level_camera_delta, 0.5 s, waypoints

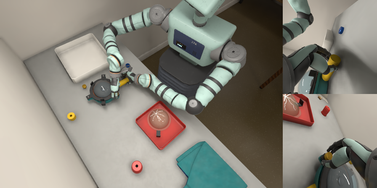R -133 896 496, 0 100 2, -19 2 -98, 31, tips 14 18 104, 18 62 106, 3 61 105. L -93 956 623, -54 84 -1, 57 35 -75, 25, tips 13 -20 104, 18 -58 105, 3 -58 105. Base. Camera 979, 1 88 48, 100 -1 0

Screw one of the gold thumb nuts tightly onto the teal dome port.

R499499500498365499501t500499500i499500500m500500500 L500501499500500500485t509449463i500539476m501523489 B500500500
